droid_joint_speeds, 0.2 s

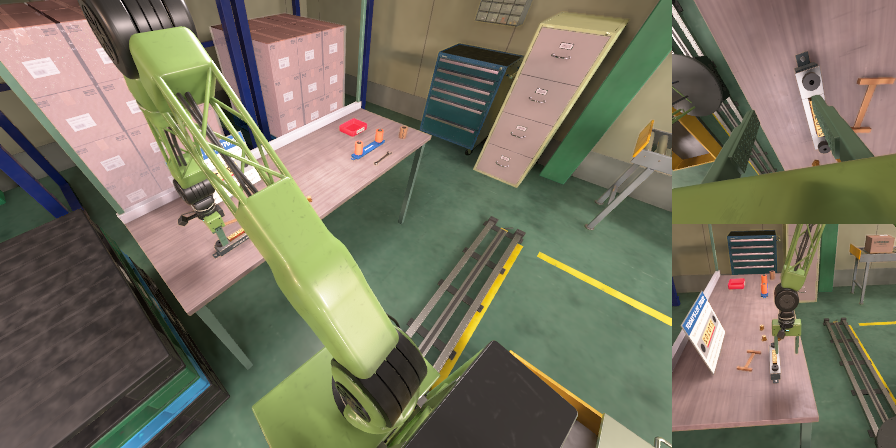R joints -7 46 116 0 18 92, 770 90 132, 0 0 -100, 100 8 0, 70. Torso joints 816. Base. Camera 2 145 886, 53 -42 -73, -62 -78 0

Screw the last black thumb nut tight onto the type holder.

done
